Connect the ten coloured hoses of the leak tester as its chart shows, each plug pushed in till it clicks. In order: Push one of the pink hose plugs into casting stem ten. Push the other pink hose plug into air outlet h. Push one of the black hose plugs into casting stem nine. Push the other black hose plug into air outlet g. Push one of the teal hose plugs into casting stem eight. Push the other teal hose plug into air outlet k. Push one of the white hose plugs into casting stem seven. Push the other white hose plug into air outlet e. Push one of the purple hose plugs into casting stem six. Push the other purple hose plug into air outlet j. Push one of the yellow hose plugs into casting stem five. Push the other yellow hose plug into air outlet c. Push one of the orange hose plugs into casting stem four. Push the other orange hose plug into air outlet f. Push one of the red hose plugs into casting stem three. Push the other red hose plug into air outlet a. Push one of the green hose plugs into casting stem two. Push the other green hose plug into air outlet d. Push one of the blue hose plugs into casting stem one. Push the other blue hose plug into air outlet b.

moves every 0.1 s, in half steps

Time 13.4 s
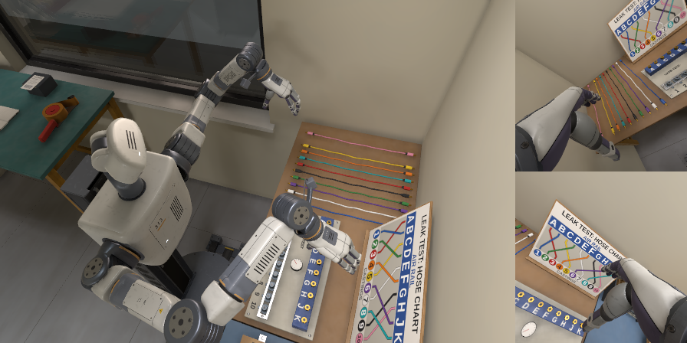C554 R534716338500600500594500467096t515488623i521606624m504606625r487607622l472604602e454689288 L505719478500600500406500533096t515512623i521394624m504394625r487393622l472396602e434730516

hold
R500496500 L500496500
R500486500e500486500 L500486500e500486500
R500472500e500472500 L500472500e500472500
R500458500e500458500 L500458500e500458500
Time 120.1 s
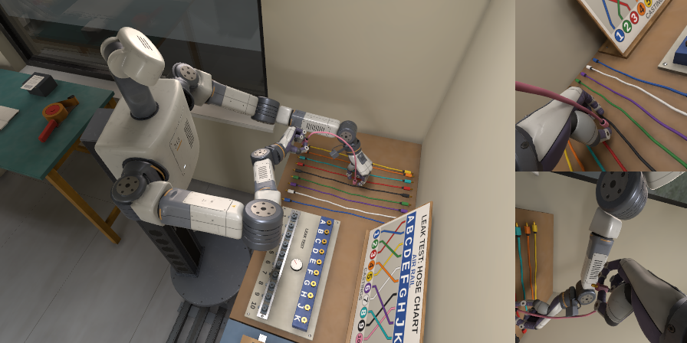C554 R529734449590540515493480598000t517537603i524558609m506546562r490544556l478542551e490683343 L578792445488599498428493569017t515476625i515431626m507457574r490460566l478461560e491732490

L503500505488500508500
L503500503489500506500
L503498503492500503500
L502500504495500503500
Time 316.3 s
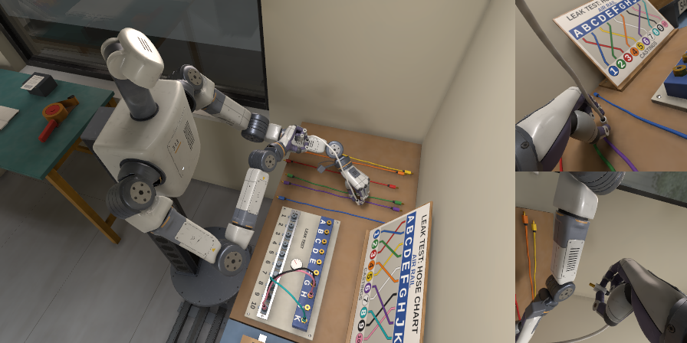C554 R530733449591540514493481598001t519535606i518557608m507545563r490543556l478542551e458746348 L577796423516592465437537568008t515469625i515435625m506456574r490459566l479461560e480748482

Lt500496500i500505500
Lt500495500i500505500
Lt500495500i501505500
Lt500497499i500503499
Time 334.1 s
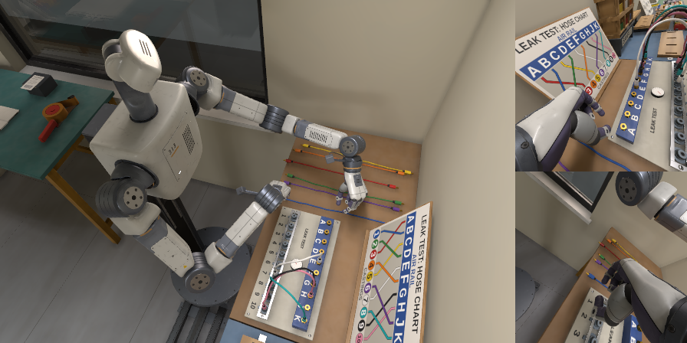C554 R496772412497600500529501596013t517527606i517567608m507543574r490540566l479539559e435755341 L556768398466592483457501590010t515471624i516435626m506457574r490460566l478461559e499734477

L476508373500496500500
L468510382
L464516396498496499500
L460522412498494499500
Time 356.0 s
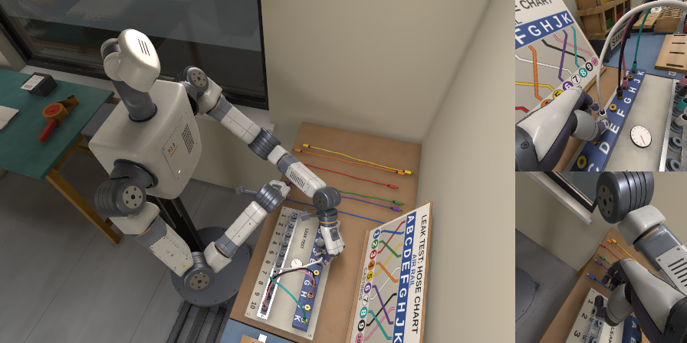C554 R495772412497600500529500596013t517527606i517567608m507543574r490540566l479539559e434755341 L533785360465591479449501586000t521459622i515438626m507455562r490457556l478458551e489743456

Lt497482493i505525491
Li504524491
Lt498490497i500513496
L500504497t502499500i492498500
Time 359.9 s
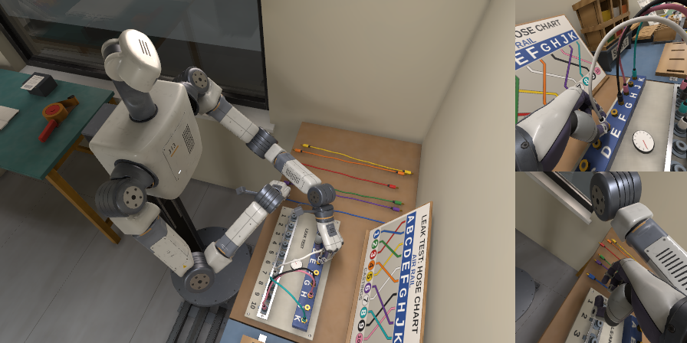C554 R495772412497600501529500596013t517527606i517567608m507543574r490540566l479539559e434755341 L533782359474592470450514585001t513465623i516443625m506456564r490458557l479459552e486746461

L499506502r499499499l500499499
L500512503i503515494
L499516504t504480493i503519492
L499518504t504477491i504522490
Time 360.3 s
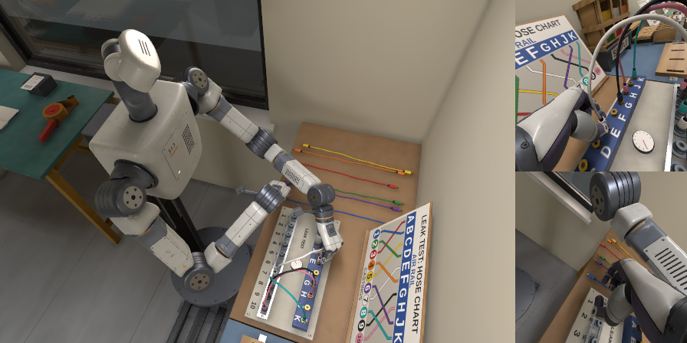C554 R495772412497600501529500596013t517527606i517567608m507543574r490540566l479539559e434755341 L533782359474591469450515585000t516464624i517443625m507455562r490457556l478458551e486747461

L499518504t503474489i504525488
Lt503472487i506529485
Lt504469485i507532483
Lt504468484i507533481
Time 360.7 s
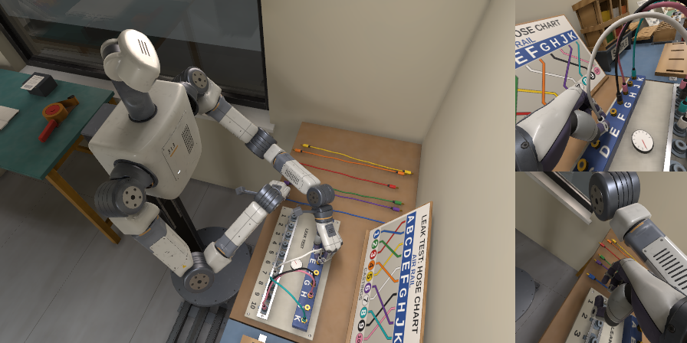C554 R495772412497600501529500596013t517527606i517567608m507543574r490540566l479539559e434755341 L532783359474591469450515585000t517462623i516443625m507455562r490457556l478458551e486747461

Lt503469484
Lt502476489i505526487
L502512504t501492497i502509497
L505508504500500500500t500501500i500499500
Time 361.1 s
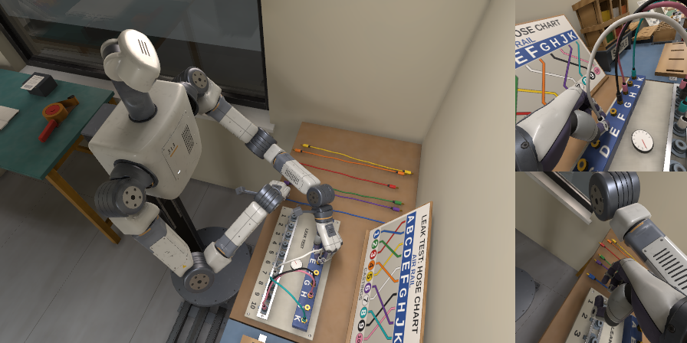C554 R495772412497600501529500596013t517527606i517567608m507543574r490540566l479539559e434755341 L532783360474591469450515585000t518462623i517442625m507455562r490457556l478458551e486747461

L505506504t500503500i500497500
L503502503t499505500i499496499
L503498503t498507501i499496500m500501505r500502504l500502504
L502494501t498506501i499496500m500501504r500501504l500501503
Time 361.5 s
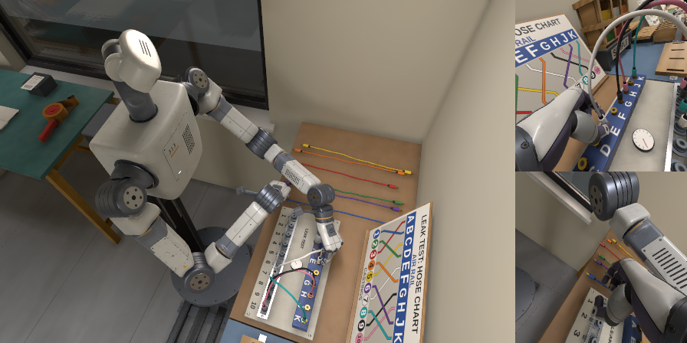C554 R496772412497600501529500596013t517527606i517567608m507543574r490540566l479539559e434755340 L533783360474591469450515585007t517468624i516436625m507456565r490459558l478459553e486747462

L503492500502500501500t498504501i499497500m500501508r500502507l501502506
L503488497504500501500i500499500m500500504
L504486495506500502500i500501500r500500504l500500503
L502486494506500502500m500500502r500500502l500500502
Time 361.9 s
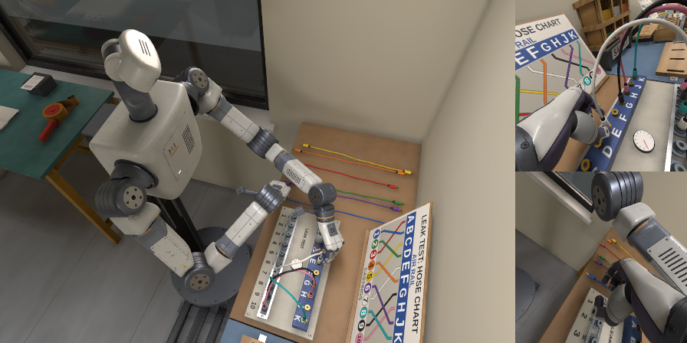C554 R496772412497600501529500596013t517527606i517567608m507543574r490540566l479539559e435755341 L533781360473592471450512585011t515471624i515435625m507456570r490459564l478460557e487746461

L504488495504500501500r500500502
L503492497503500500500m500500502
L501496498m500500502r500500502l501500501
Lm500500502r500500501
Lm499500502
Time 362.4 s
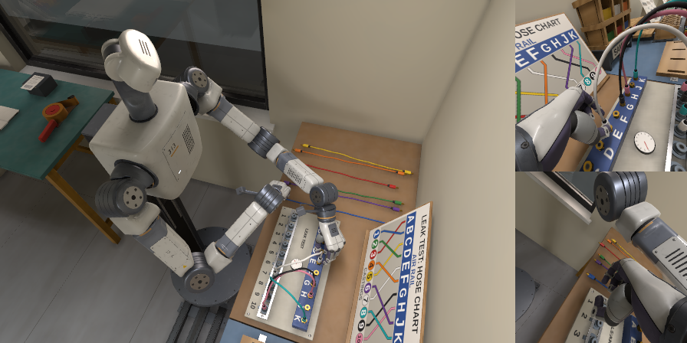C554 R495772412497600501529500596013t517527606i517567608m507543574r490540566l479539559e435755341 L534780359473592473450510586010t515471624i515435625m507457573r490460566l479461559e488744460

hold
Lm500500501
L500498500t500495500i500504500m500500501
L502496501
Lt500495500i500504500
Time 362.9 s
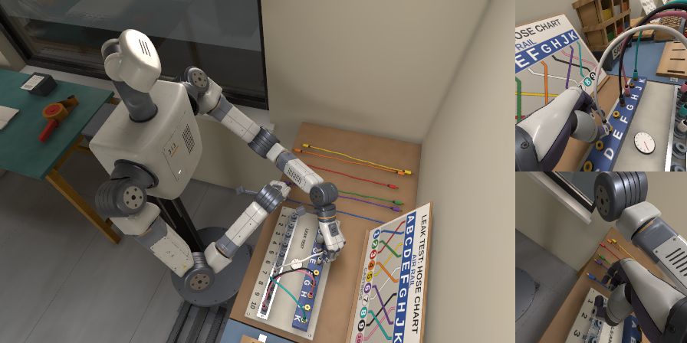C554 R495772412497600501529500596013t517527606i517567608m507543574r490540566l479539559e434755341 L534779359473592473450511586005t515467624i516439625m506457574r490460566l479461559e488744460

Lt500496500i501505500
Lt500496500
Lt500495500i501505500
Lt500499499i500501499
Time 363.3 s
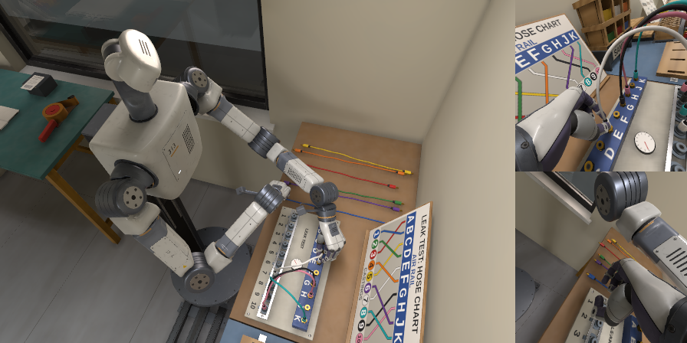C554 R495772412497600501529500596013t517527606i517567608m507543574r490540566l479539559e434755341 L534779359473592473450511586000t515465625i516442626m506457574r490460566l479461559e488744460

Lt500494498i500506498m500500499r500500499
Lt500489496i501511496m500500497r500500497l500500497
Lt501486495i502514495
Lt501491497i502509497m500500497r500500497
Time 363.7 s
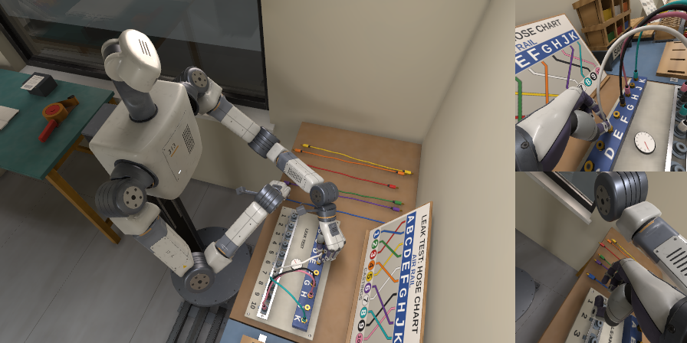C554 R495772412497600501529500596013t517527606i517567608m507543574r490540566l479539559e434755341 L534779359473592473450510586000t515463624i516444625m506456572r490460564l479460557e488744460

Lm500500497r500500497l501499498
Lt501491497i502510497m500500497l501499498
Lt500489497i501511496m500500497r500500497l500499498
L497502500t501488496i502512495m500500497r500499498l500500498
L495506503t501486496i502513495
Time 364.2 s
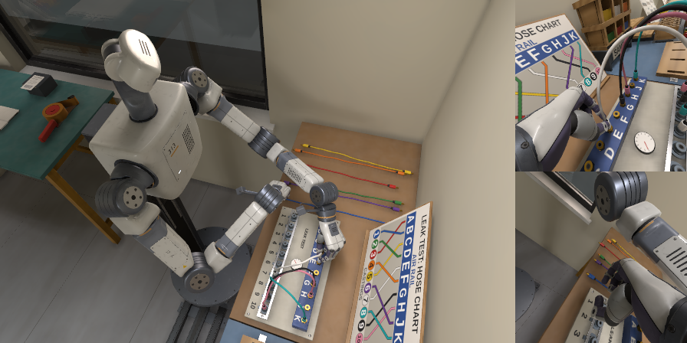C554 R495772412497600501529500596013t517527606i517567608m507543574r490540566l479539559e434755341 L534779359473592473450510586000t516462624i517444625m506456567r490459560l479460554e488744460

L495510503t501485495i502515494r500499499
L497512503t501484495i502516494r500499499
L500516503t501484494i503517493m500499499
L500518503t501482493i503518492l500499500
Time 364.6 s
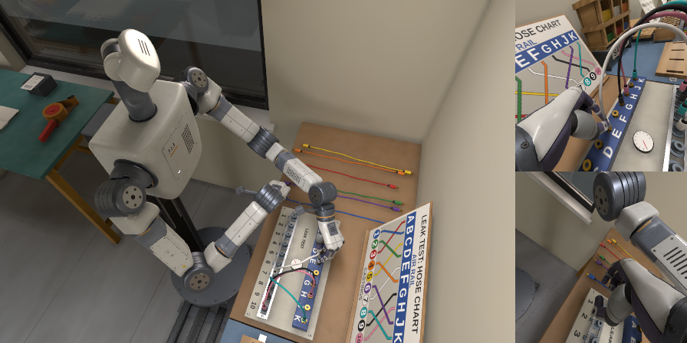C554 R495772412497600501529500596013t517527606i517567608m507543574r490540566l479539559e434755341 L533779360473592472450511586000t516461624i516444625m506456566r490458559l479460553e488745461

L500518503t502481493i504520492r500499499l500499499
Lt502480492i504521491m500500499
hold
Lt502478491i505523490m500500498r500500499
Lt502477490i505524489l500500499
L500518503
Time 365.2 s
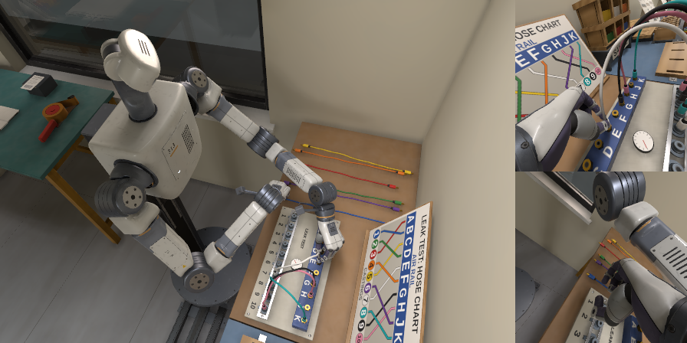C554 R495772412497600501529500596013t517527606i517567608m507543574r490540566l479539559e434755341 L533780360473592472450511586000t516461624i516444625m506455564r490458557l478459552e488745461

L502522504t502476489i505524488m500500499r500499498
L502526504
L500528506
L500532506
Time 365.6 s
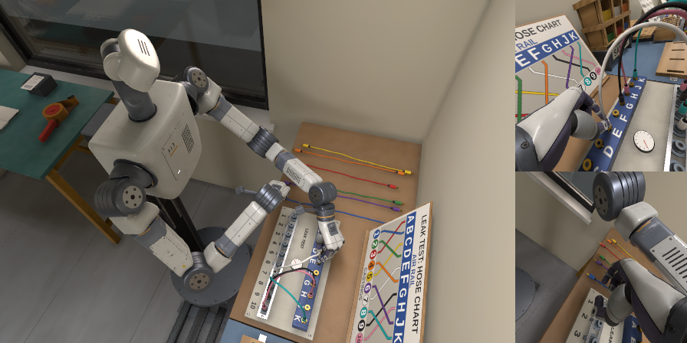C554 R495772412497600500529500596013t517527606i517567608m507543574r490540566l479539559e434755341 L533780360473592471450512586000t517461624i516444625m506455563r490457556l478459551e488745461

R504502498 L500534506
L499536504
L496530505
hold
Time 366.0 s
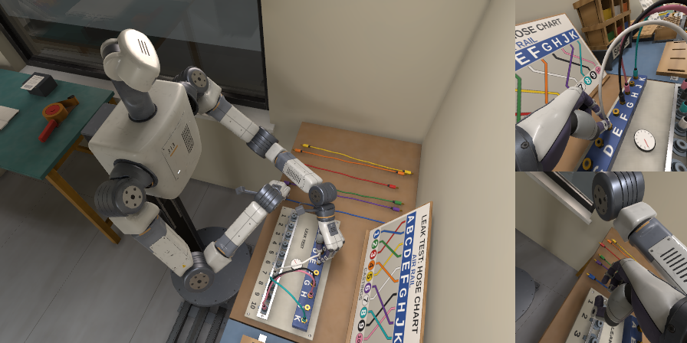C554 R495772412497600500529500596013t517527606i517567608m507543574r490540566l479539559e434755341 L534781360474592471449512585000t517460623i516444625m506455563r490457556l478459551e487745461

L498530506
L499530504
L499528502
L497524500
L497518500
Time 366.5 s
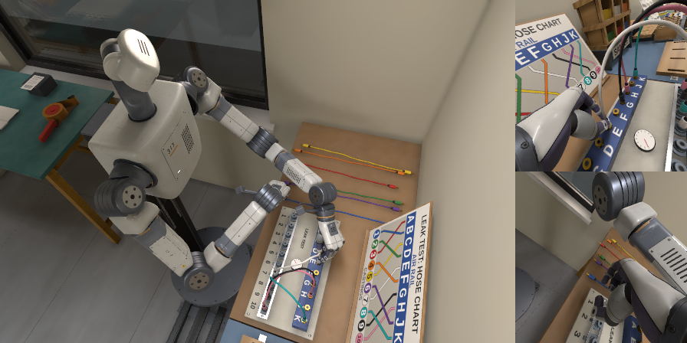C554 R495772412497600500529500596013t517527606i517567608m507543574r490540566l479539559e434755341 L534781360473592471449512585000t517460623i516444625m506455563r490457556l478459551e487745461

L497514500
hold
hold
hold
L500508500t501480492i504522491r499500501
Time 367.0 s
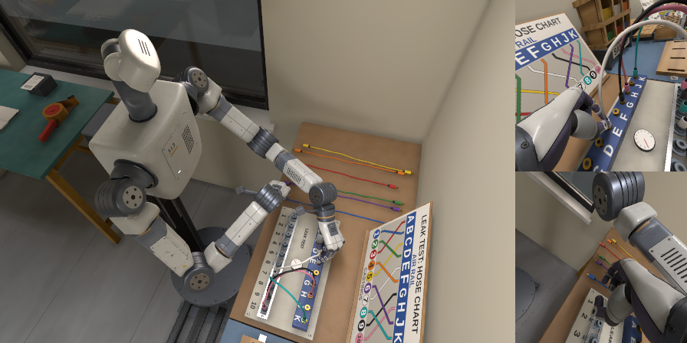C554 R495772412497600501529500596013t517527606i517567608m507543574r490540566l479539559e435755341 L534781360473592472449511586000t517460623i516444625m506455563r490457556l478459551e488745461

L500502500500500500500t500492497i502510496m500501504r500501502l500500501
L500500500t499506500i500497499m500503506r500501505l501502506
Lt498510501i499491500m500501506r500502505l501502507
Lt498511501i498491500m500500504
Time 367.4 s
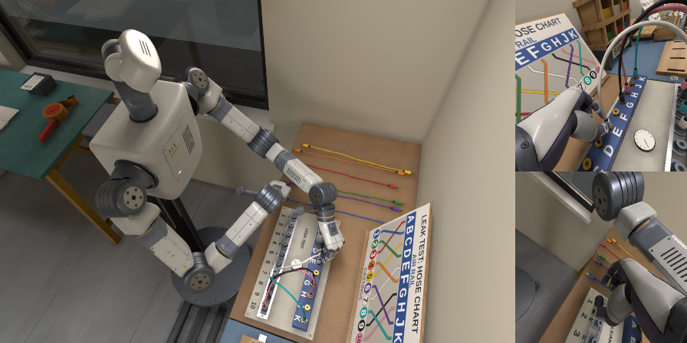C554 R496772412497600501529500596013t517527606i517567608m507543574r490540566l479539559e435755341 L534781360473592472450511586004t516467624i516439625m506457569r490459561l479461557e487745461

L503498503m500500502r500500502l500500504
L515488513t500503500i500498500m500500502r500500502l500500502
L533476529502500501500m500500502r500500502
L558460543505504504500t500499500m500500502r500500502
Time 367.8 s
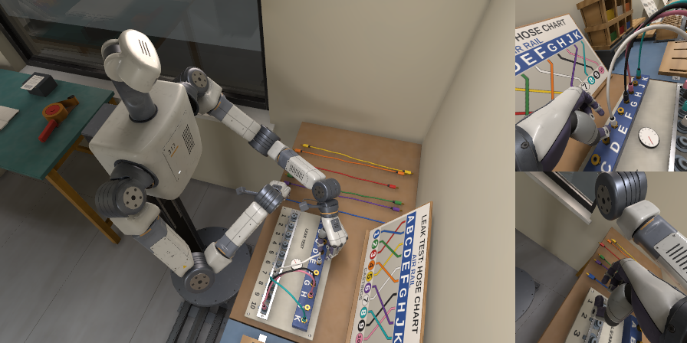C554 R496772412497600501529500596013t517527606i517567608m507543574r490540566l479539559e435755341 L538778364473592472449511586011t515472624i515435625m507457572r490459564l478461560e489744462

L577452552509508505500m500500502r500500502
L581450574510510506500m500500502
L573462599512508505500m500499502r500501501
L556474624509506505500r500501501
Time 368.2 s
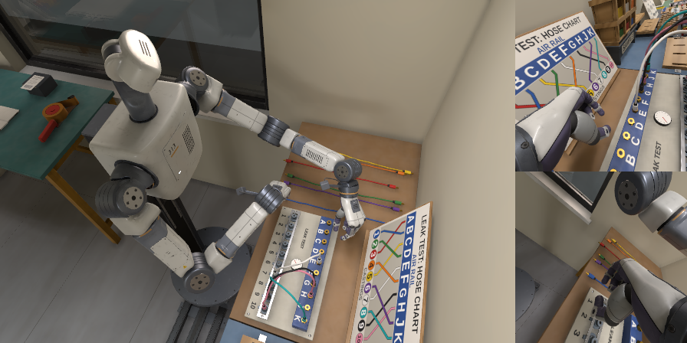C554 R496772411497600501529500596013t517527606i517567608m507543574r490540566l479539559e435755341 L552769380468593481454503589010t515471624i516435625m507457574r490459565l478461560e498735465

L541484635506504502500
L519492642503504497500
L499496640501506493500
L469500638499508486500e457520630
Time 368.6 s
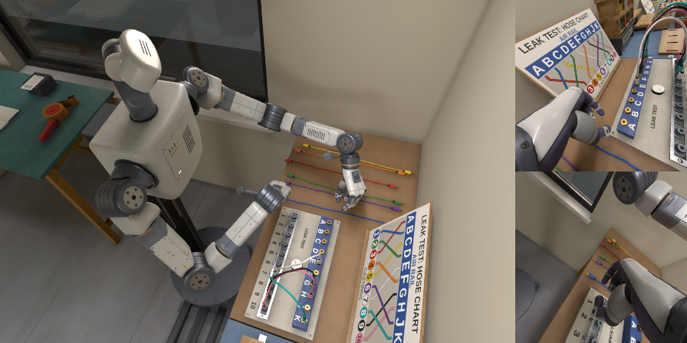C554 R496772412497600501529500596013t517527606i517567608m507543574r490540566l479539559e435755341 L556768404469594483456502590010t515471624i516435625m507456575r490460566l478461560e497735483

L446502631497510479500
L421504623495510472500
L410506618494510471500
L402508614492510469500
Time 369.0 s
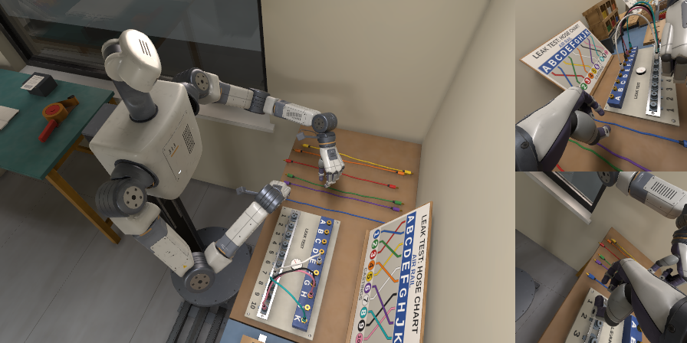C554 R496772412497600501529500596013t517527606i517567608m507543574r490540566l479539559e435755341 L541768431488597481464513593010t515471624i516435625m507456575r490460566l478461560e482739511

L404508612492510469500
L410508605494510471500
L417508597494510473500e394432614
L426508587494508476500e403426595
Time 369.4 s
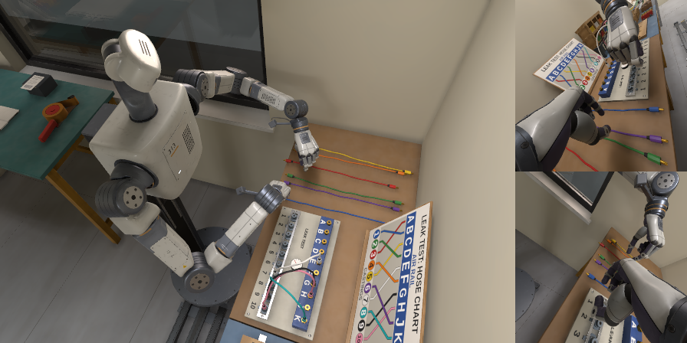C554 R496772412497600501529500596013t517527606i517567608m507543574r490540566l479539559e435755341 L524770451506597477474523594010t515471624i516435625m507456575r490460566l478461560e459731536

L431506581496508478500e404432573
L435506576497508479500e388476540
L435508576496508480500e369512510
L434510578496506480500e361524492
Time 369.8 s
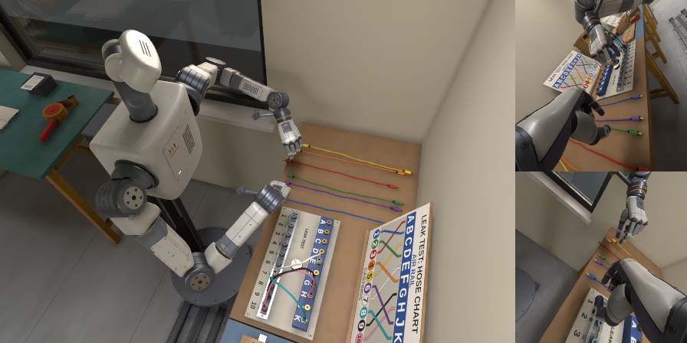C554 R496772412497600501529500596013t517527606i517567608m507543574r490540566l479539559e435755341 L512770466520595474483529594010t515471624i516435625m507456575r490460566l478461560e437724546

L439508572497506482500
L447508563498506485500
L467506540498504490500
hold
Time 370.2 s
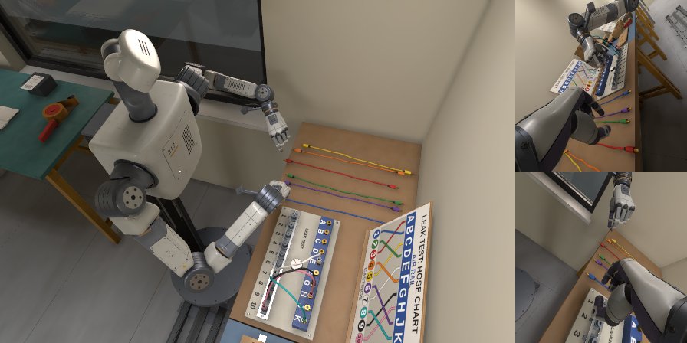C554 R495772412497600501529500596013t517527606i517567608m507543574r490540566l479539559e435755341 L503771477528592472489533594010t515471624i516435625m507456575r490460566l478461560e416726543

L499504502
hold
hold
B500500503
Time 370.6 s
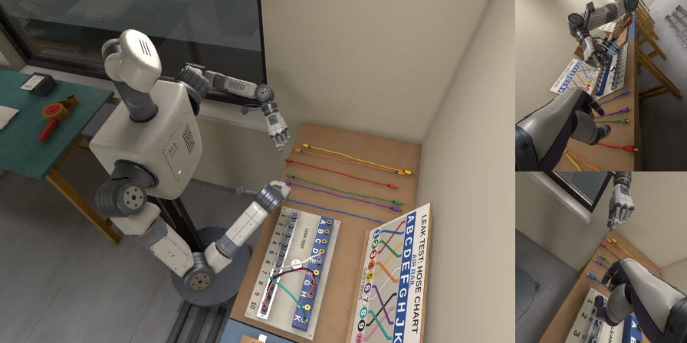C554 R496772412497600501529500596013t517527606i517567608m507543574r490540566l479539559e435755341 L504771477528592472489532594010t515471624i516435625m507456575r490460566l478461560e416726543

B500500516
B500500534
B500500551
B500500558
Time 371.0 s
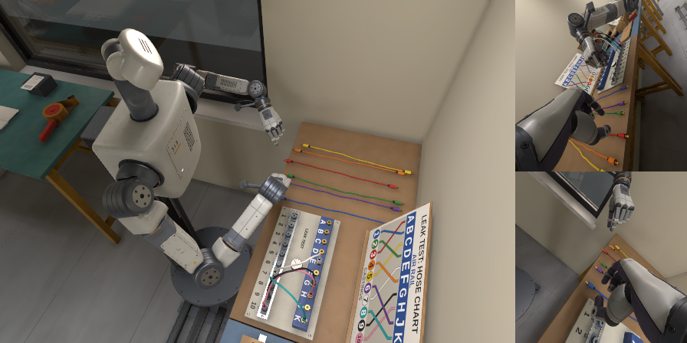C554 R496772422497600500519500598013t517527606i517567608m507543574r490540566l479539559e441755344 L497771487531592475479532592010t515471624i516435625m507456575r490460566l478461560e406726544

B500500556
B500500543
B500500525
hold
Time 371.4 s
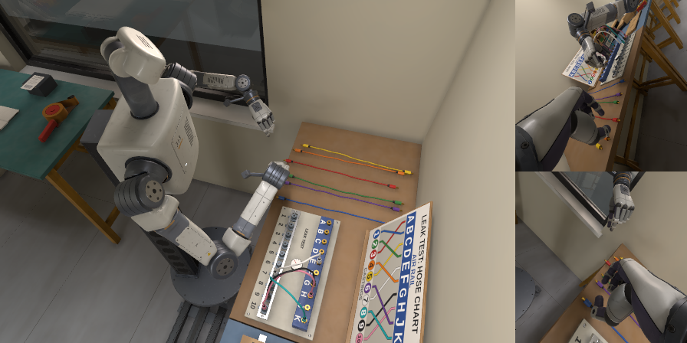C554 R496772433497600500508501600013t517527606i517567608m507543574r490540566l479539559e451755350 L490771498533592478469533589010t515471624i516435625m507456575r490460566l478461560e390726544

hold
hold
hold
hold
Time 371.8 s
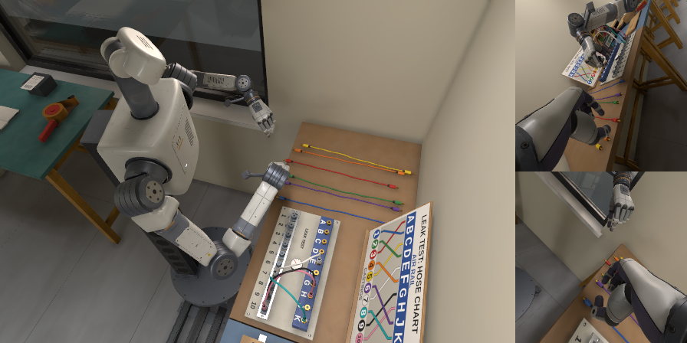C554 R496772432497600500509500600013t517527606i517567608m507543574r490540566l479539559e451755350 L490771497533592478469532590010t515471624i516435625m507456575r490460566l478461560e390726544

R521516519502506507500e521488503
R545532534504514517500e535484520
R565546550506518524500e541484544
R569550555506520527500
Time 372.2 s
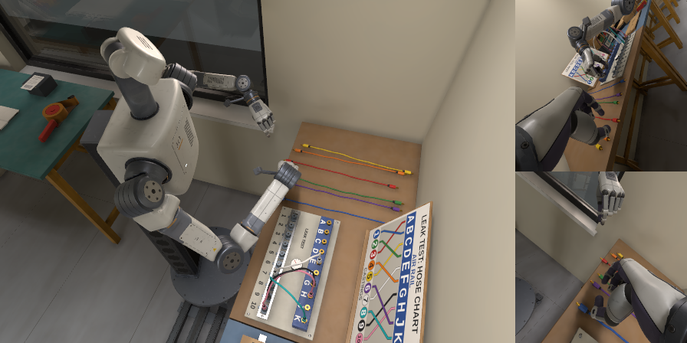C554 R503778438487599502516500599013t517527606i517567608m507543574r490540566l479539559e456753354 L490771497533592478469532590010t515471624i516435625m507456575r490460566l478461560e390726544

R566548553506520524500
R558542546504518520500
R545534537505514515500
R536526529504512511500e523482534
